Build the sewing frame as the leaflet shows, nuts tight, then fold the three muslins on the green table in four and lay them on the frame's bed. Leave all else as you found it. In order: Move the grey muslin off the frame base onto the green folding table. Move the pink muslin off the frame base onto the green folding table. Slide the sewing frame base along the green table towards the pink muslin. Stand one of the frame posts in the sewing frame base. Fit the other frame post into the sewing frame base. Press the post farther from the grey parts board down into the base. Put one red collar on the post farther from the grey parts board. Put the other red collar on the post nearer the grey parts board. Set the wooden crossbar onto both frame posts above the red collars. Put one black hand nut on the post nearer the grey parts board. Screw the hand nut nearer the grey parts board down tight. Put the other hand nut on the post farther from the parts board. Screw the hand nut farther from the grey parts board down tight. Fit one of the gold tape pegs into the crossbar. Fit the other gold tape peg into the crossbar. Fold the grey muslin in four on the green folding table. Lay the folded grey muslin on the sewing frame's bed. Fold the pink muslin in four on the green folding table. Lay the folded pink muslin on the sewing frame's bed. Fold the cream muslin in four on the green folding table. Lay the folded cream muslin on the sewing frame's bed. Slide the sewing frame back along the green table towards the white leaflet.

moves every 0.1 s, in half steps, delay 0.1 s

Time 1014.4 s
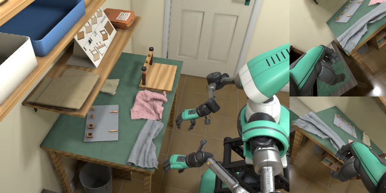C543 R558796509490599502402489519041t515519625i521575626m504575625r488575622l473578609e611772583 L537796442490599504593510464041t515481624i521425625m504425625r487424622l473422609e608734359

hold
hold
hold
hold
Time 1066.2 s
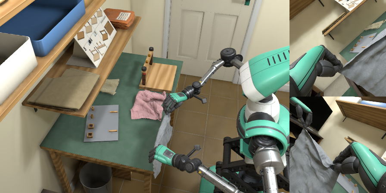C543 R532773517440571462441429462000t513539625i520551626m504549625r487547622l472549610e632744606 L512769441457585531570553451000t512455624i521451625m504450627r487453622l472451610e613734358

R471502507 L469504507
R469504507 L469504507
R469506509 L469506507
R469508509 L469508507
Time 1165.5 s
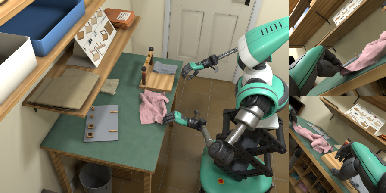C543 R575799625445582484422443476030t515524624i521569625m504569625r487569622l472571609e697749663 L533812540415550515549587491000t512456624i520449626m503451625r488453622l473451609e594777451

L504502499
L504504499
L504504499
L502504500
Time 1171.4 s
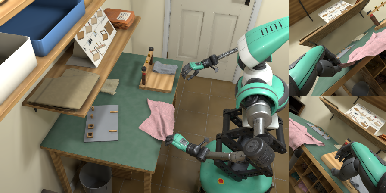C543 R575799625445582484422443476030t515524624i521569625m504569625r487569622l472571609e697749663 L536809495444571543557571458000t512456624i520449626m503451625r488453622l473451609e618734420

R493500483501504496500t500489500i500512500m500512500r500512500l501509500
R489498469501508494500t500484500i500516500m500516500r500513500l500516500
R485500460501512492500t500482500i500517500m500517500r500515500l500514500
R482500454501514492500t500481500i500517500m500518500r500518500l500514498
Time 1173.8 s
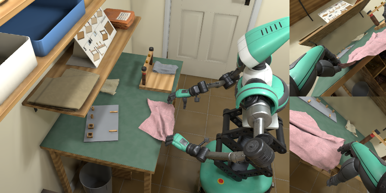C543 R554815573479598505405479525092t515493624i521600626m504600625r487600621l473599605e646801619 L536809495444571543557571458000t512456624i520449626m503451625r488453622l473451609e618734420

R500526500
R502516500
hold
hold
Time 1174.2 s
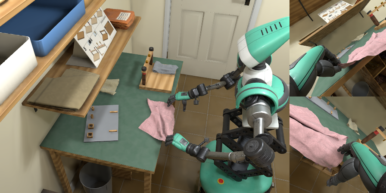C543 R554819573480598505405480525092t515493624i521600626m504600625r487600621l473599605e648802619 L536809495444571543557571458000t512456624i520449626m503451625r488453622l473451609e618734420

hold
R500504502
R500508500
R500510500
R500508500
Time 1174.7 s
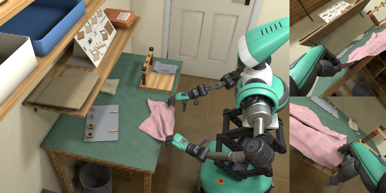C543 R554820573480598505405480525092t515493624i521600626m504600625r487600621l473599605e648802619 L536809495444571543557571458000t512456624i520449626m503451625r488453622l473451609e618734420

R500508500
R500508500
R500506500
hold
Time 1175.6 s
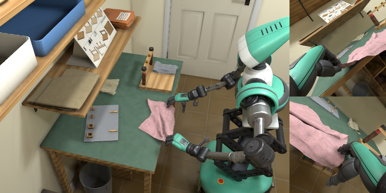C543 R553822573480598505406479525091t515493624i521600626m504598625r487600621l473599605e649802619 L536809495444571543556571458000t512456624i520449626m503451625r488453622l473451609e618734420

R479504506m500503501
R479504506
R479504506m500504501
R476504504m500505500
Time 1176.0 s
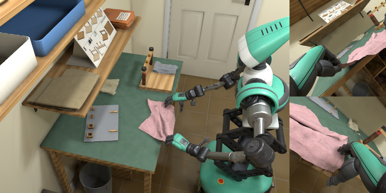C543 R550822574479598505406479525091t515493624i521600626m504598625r487600621l473599605e646802619 L536809495444571543556571458000t512456624i520449626m503451625r488453622l473451609e618734420

R476504504m500505500e482494501
R476504504m501506500
R479502506
R483502505
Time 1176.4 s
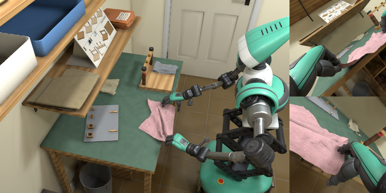C543 R545822574480598505406479525092t515493624i521601626m504600625r487600621l473599605e643801618 L536809495444571543556571458000t512456624i520449626m503451625r488453622l473451609e618734420

hold
R496502501500500500500
Rm499502500
Rm499501500
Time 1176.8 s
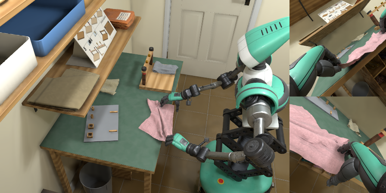C543 R543822575479598505406479525093t515493624i521600626m505603625r487600621l473599605e642800618 L536809495444571543557571458000t512456624i520449626m503451625r488453622l473451609e618734420

hold
Rm499500500
R500500500500500500500m499499500
R504496499504500510500i501500499
R508492499505500519500
R512488498506500523500m500499500
R513488496506500523500m501499500
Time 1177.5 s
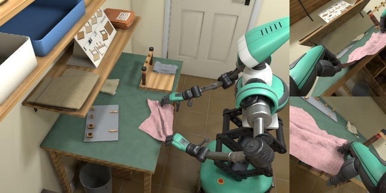C543 R544822575473596507407472525093t515493624i521600625m503602625r487600621l473599605e644801619 L536809495444571543557571458000t512456624i520449626m503451625r488453622l473451609e618734420

R510492496503500516500i499500501
R504496499501500506500
Rm500499500
Ri500499500
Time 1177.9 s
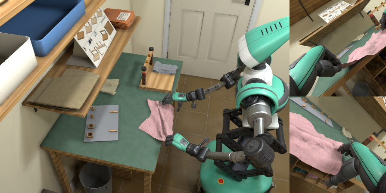C543 R545820574462592510411461524093t515493624i521601625m504601625r487600621l473599605e648802620 L536809495444571543557571458000t512456624i520449626m503451625r488453622l473451609e618734420

R500500500t500503500i500498500m500498500r500496500l500497501
R504500499501500504500t500508500i500493500m500492500r500490500l500492503
R510502498502500510500t500511500i500489500m500488500r500487500l500489504
R514502498505500515500t500511500i500490500m500488500r500487500l499488502
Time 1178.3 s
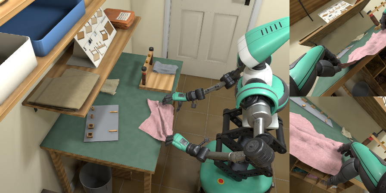C543 R545820574462592510411460524086t515496625i521597626m504598625r487596621l473593608e648802620 L536809495444571543557571458000t512456624i520449626m503451625r488453622l473451609e618734420

R518504497505500519500t500511500i500490500m500488500r500488500l499497500
R518504497506500521500t500511500i500490500m500490500r500494500e524500512
R518504499506500521500t500503500i500499500m500499500r500499500l500502499
R516504499506500521500t500499500i500501500m500499500r500499500l500499500
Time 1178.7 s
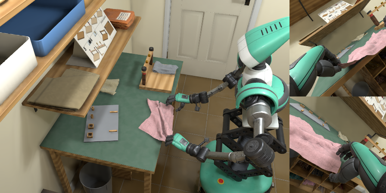C543 R548820574450586513417449522058t515510625i521584626m504583625r487581621l472584610e654802622 L536809495444571543557571458000t512456624i520449626m503451625r488453622l473451609e618734420

R514506500506502521500t500502500i500497500m500498500l500497500
R512506500506502521500t500505500i500496500
R510506500506500521500t500501500i500500499m500498500l500499500
R508506499506498521500t500500499i500500499
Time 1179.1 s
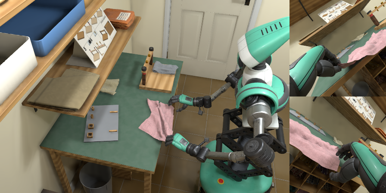C543 R551821574438576517426435520053t515513625i521581626m504580626r487581621l472582609e658803623 L536809495444571543557571458000t512456624i520449626m503451625r488453622l473451609e618734420

R506504501506500523500t500506499i500496499m500498499
R506506501506500523500t500501500i500498500m500499500
R508506501506500521500t500504500i500498500m500498500
R506506501506500521500t500498500m500501500
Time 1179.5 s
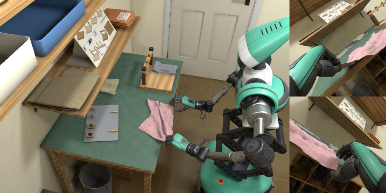C543 R552821574426564520438423517047t515517624i521579625m504579625r487580621l472582609e660803624 L536809495444571543557571458000t512456624i520449626m503451625r488453622l473451609e618734420

R504506501505500519500
R502506502505500517500t500498500
R502504502504500512500
R500502500501500506500
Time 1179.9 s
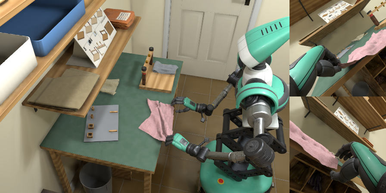C543 R552822574418552522449415513049t515515624i521579625m504580625r487580621l472582609e660803624 L536809495444571543557571458000t512456624i520449626m503451625r488453622l473451609e618734420

hold
R500498500
hold
hold
R494502501
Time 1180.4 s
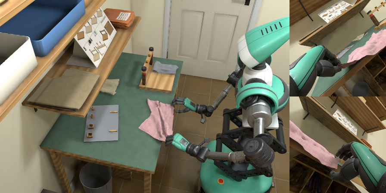C543 R552822574416550522452413513049t515515624i521579625m504580625r487580621l472582609e660803624 L536809495444571543557571458000t512456624i520449626m503451625r488453622l473451609e618734420

R490504500
R484504501
R480502501e481498497
R476498504e480498499
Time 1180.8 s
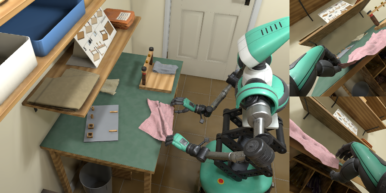C543 R551823574416550522452413513049t515515624i521579625m504580625r487580621l472582609e659803623 L536809495444571543557571458000t512456624i520449626m503451625r488453622l473451609e618734420

R480492503
R488488504
R496480501
R498478500
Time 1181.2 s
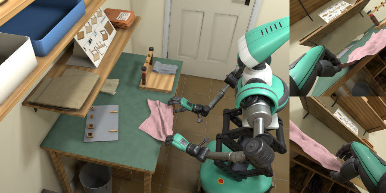C543 R547822575416550522452413513049t515515624i521579625m504580625r487580621l472582609e656802623 L536809495444571543557571458000t512456624i520449626m503451625r488453622l473451609e618734420

R500474500
R500474502
R500476500
R498480500
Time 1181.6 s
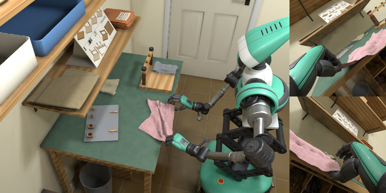C543 R546817575416550522451414513049t515515624i521579625m504580625r487580621l472582609e656802624 L536809495444571543557571458000t512456624i520449626m503451625r488453622l473451609e618734420

R498484500
hold
hold
hold
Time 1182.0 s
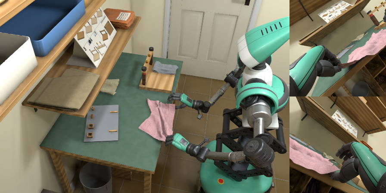C543 R546814575416550522451414513049t515515624i521579625m504580625r487580621l472582609e656802624 L536809495444571543557571458000t512456624i520449626m503451625r488453622l473451609e618734420

Rt500505500i500496500m500495500r500495500l500496500
hold
Ri500496500r500495500l500496500
Rt500504500i500496500m500495500r500495500l500496500
Ri500496500r500495500l500496500
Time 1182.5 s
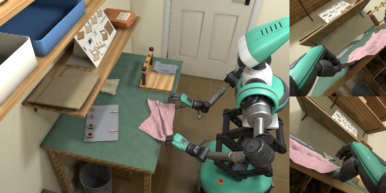C543 R546814575416550522451414513041t515519624i521575625m504575625r487576621l472579609e656802624 L536809495444571543557571458000t512456624i520449626m503451625r488453622l473451609e618734420

Rt500503500i500496500m500496500r500495500l500496500
Rt500503500i500496500m500496500r500496500l500496500
Rt500504500i501496500m500496500r500496500l500496500
Rt500504500m500496500r500496500l500495500
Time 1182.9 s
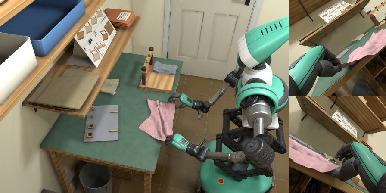C543 R546814575416550522451414513033t515522624i520570625m504570625r487570621l472574609e656802624 L536809495444571543557571458000t512456624i520449626m503451625r488453622l473451609e618734420

Rt500504500i500496500m500496500r500496500l500495500
Rt500504500m500496500r500496500l500494500
Rt500504500i500496500m500496500r500496500l501494500
Rt500504500i500496500m500496500r500496500l501494500
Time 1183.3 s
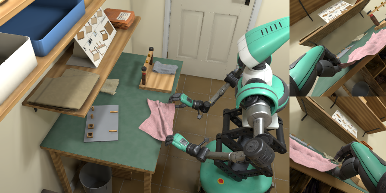C543 R546814575416550522451414513024t515527624i521566625m504565625r487565621l472567610e656802624 L536809495444571543557571458000t512456624i520449626m503451625r488453622l473451609e618734420

Rt500504500m500496500r500496500l500494500
Rt500504500i500496500m500496500r500496500l500494500
Rt500504500i500496500m500496500r500496500l500494500
Rt500504500i500496500m500495500r500496500l500494500
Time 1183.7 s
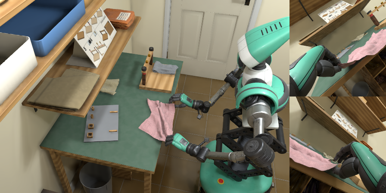C543 R546814575416550522451414513014t515531624i521562625m504560625r487560621l472560610e656802624 L536809495444571543557571458000t512456624i520449626m503451625r488453622l473451609e618734420

Rt500504500i500496500m500495500r500495500l500494500
Rt500504500i500496500m500495500r500495500l500494500
Rt500505500i500496500m500495500r500495500l500495500
Rt499505500i500496500m500495500r500495500
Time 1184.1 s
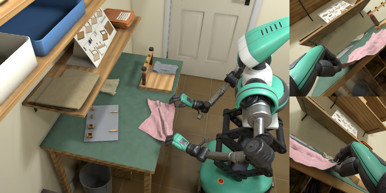C543 R546814575416550522451414513004t516536624i521557625m504555625r487555621l472552610e656802624 L536809495444571543557571458000t512456624i520449626m503451625r488453622l473451609e618734420

Rt499505500i500496500m500495500r500495500
Rt500505500i500495500m500495500r500495500
Rt500506500i500495500
Rt500507499i500493498
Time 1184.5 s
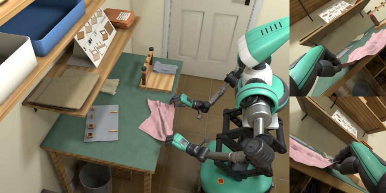C543 R546814575416550522451414513000t515540625i521554626m504549626r487549622l472549610e656802624 L536809495444571543557571458000t512456624i520449626m503451625r488453622l473451609e618734420

Ri499495498
R502502500t501514495i499492497m500496498
R504504499t503522492i498489496m500494497
R504504499t503524490i499488495
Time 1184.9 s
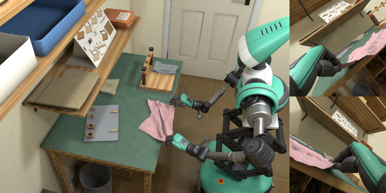C543 R546814575416550522452414513000t514539626i521550626m504548626r487547622l472549610e656802624 L536809495444571543557571458000t512456624i520449626m503451625r488453622l473451609e618734420

R504502501
R502502502t503523491m501495497
R502504500
R504504499i497488495
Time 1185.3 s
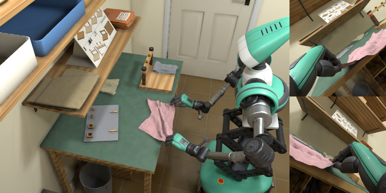C543 R547815575416550522451414513000t514543625i523551626m504547626r487547622l472549610e657802624 L536809495444571543557571458000t512456624i520449626m503451625r488453622l473451609e618734420

hold
R504502499
R502502500
R504504499
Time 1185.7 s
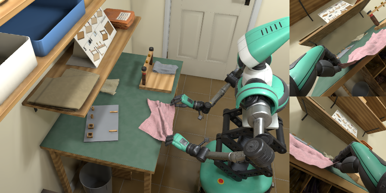C543 R547815575416550522451414513000t514543625i521551626m504547626r487547622l472549610e657802624 L536809495444571543557571458000t512456624i520449626m503451625r488453622l473451609e618734420

hold
R504502501
R502502502
R504504499
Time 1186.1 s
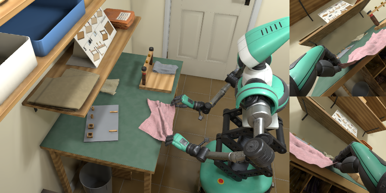C543 R548816575416550522451414513000t513543625i521551626m504548626r487547622l472549610e658802624 L536809495444571543557571458000t512456624i520449626m503451625r488453622l473451609e618734420

hold
R504502499
R504502501
hold
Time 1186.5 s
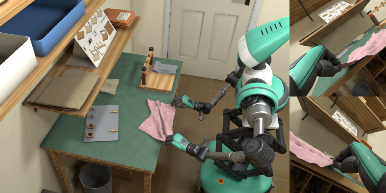C543 R549817575416550522451414513000t513543625i521551626m504548626r487547622l472549610e658802624 L536809495444571543557571458000t512456624i520449626m503451625r488453622l473451609e618734420

R500502500
hold
hold
hold
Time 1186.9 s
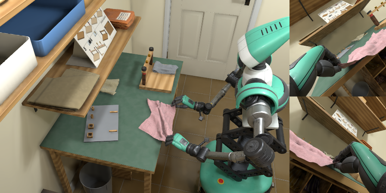C543 R549817575416550522451414513000t513543625i521551626m504548626r487547622l472549610e658802624 L536809495444571543557571458000t512456624i520449626m503451625r488453622l473451609e618734420

R502490502 L499492504
R503480506500500498500 L497484507498500498500
R502470510499498494500 L496474511
R502460514499496492500 L496468515497500496500
R503452516498496490500e503488528 L493460519497500494500
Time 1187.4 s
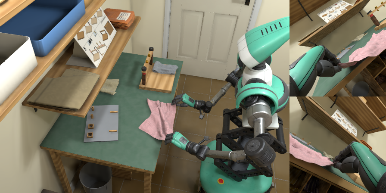C543 R549814576417552521450415513000t513543625i521551626m504548626r487547621l472549610e659802626 L535806496444572542557570457000t512456624i520449626m503451625r488453622l473451609e619733420

R503448518498496488500 L492454524497500494500
R501444518496496488500 L492454524495500495500e515490495
R503446518496496490500 L493456521e512494498
R503444520498494490500 L493454521495500497500e510494498
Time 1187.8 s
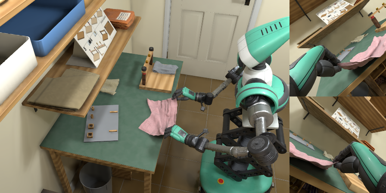C543 R550804579421559518443419513000t513543625i521551626m504548626r487547621l472549610e660799631 L534798501447575540560566455000t512456624i520449626m503451625r488453622l473451609e621730420

R502446522498494488500 L494456523495500495500
R500444522498496488500 L492452526495500495500
R502448522498496488500 L492456526497498494500
R500446522498494486500 L490456528497498494500
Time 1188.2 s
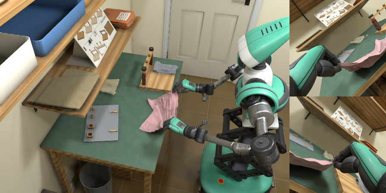C543 R550793583426565514436424512000t513543625i521551626m504548626r487547621l472549610e659796636 L532789505449578538562563453000t512456624i520449626m503451625r488453622l473451609e623729420

R498448525498494486500 L490456528495498495500
R498448527498494486500 L492456528495500493500
R498448525500494486500e473470531 L492456526495500493500
R498448525500494486500e468468530 L492456526495500495500
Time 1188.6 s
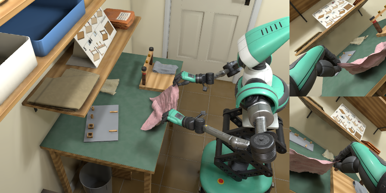C543 R550783588432573510428431511000t513544625i521552626m504548626r487547621l472549610e655792642 L530780511453581535565559452000t512456624i520449626m503451625r488453622l473451609e620726420

R496448523498494486500e468470526 L494456525495498495500
R498448523498494486500 L494454523497498494500e488498502
R497446521498494486500 L493452521497498496500
R497446521500496486500 L495450519497498496500
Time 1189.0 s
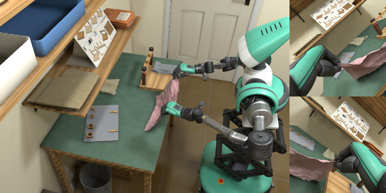C543 R550772593439579506421439508000t513544624i521552626m504548626r487547621l472549610e649785647 L529771515456584532568554451000t512456624i520449626m503451625r488453622l473451609e617724422

R497448519500496488500 L497452519
R497450517498494488500 L497456517497500496500
R498456514498494490500 L496460515
R498466511499496492500 L498468511498498498500
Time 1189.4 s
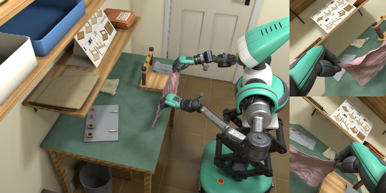C543 R549762597447584504416446506000t513544624i521552626m504548626r487547621l472549610e642780650 L528761519458586530570552450000t512456624i520449626m503451625r488453622l473451609e614727422

R499476506 L499478506
R499486504500500498500
R500494502 L500496500500500500500
hold
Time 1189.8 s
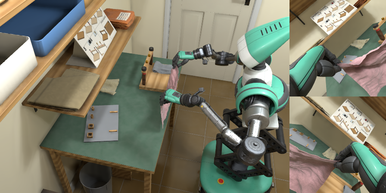C543 R549756599450586502414450505000t513544624i521552626m504548626r487547621l472549610e638777650 L528757520459586529571550450000t512456624i520449626m503451625r488453622l473451609e611735423

hold
hold
hold
B500502500
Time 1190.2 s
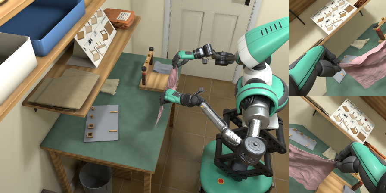C543 R549756599450586502414450505000t513544624i521552626m504548626r487547621l472549610e638777650 L528757520459586529571550450000t512456624i520449626m503451625r488453622l473451609e611735423

B499509500
B497517500
R499498494502500500500 B495526500
B494534500
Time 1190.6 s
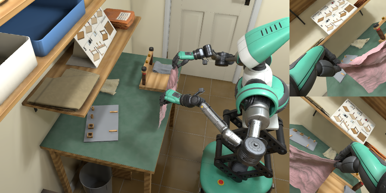C543 R549757596450586502414450505000t513544624i521552626m504548626r487547621l472549610e638777647 L528756518459587528571550450000t512456624i520449626m503451625r488453622l473451609e611735419

B493541500
B492546499
R500500498 B492550499
B491554499
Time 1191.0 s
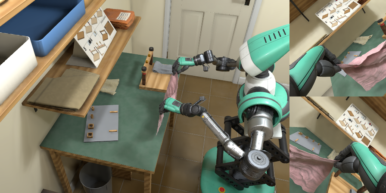C543 R547756580450587503414450505000t513544624i521552626m504548626r487547621l472549610e636777631 L526757501459586529571550450000t512456624i520449626m503451625r488453622l473451609e609735403

B491556500
B491557500
B491556500
B491554500
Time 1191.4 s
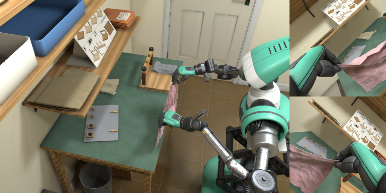C543 R545756556450586503414450505000t513544624i521552626m504548626r487547621l472549610e634777608 L524757478459586529571550450000t512456624i520449626m503451625r488453622l473451609e607735380

B491550500
B492545500
B493539499
L501498504 B495533500
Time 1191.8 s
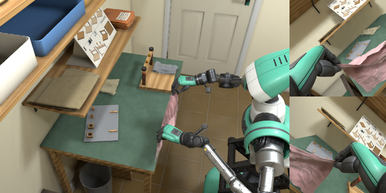C543 R543756535450587503414450505000t513544624i521552626m504548626r487547621l472549610e632777587 L522757457459586529571550450000t512456624i520449626m503451625r488453622l473451609e604735359

B496526500
B497517500
B499508500
hold
